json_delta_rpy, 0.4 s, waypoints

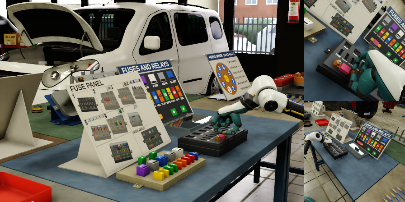R 534 -313 56, 11 -9 -99, 73 -67 14, 2, tips 18 35 106, 22 58 108, 6 45 63, -10 42 56, -22 41 51. Base. Camera 1089 1041 457, -21 -96 -19, -98 21 1

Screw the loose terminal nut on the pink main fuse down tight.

{"arm": {"position": {"x": -0.7, "y": 0.9, "z": -0.2}, "rotation": {"roll": -0.9, "pitch": 0.2, "yaw": -38.0}, "grip": 0.00, "thumb": {"thumb_x": 0.8, "thumb_y": 11.3, "thumb_z": -5.1}, "index": {"index_x": -1.1, "index_y": -12.1, "index_z": -7.7}, "middle": {"middle_x": 0.0, "middle_y": 0.0, "middle_z": -0.1}, "ring": {"ring_x": -0.8, "ring_y": 0.6, "ring_z": -0.7}, "little": {"little_x": 0.3, "little_y": 0.0, "little_z": -0.2}}}
